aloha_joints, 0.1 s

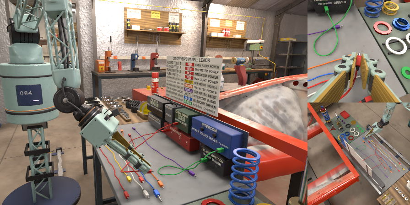R joints -13 69 101 -59 -40 12, 875 389 93, 33 65 -69, 90 -44 1, 11. Torso joints 318. Camera 1513 123 483, -88 42 -23, 42 91 1
[-0.229, 1.198, 1.756, -1.034, -0.702, 0.206, 0.06, 0.318]

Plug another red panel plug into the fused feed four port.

[-0.243, 1.159, 1.829, -1.091, -0.723, 0.191, 0.00, 0.318]
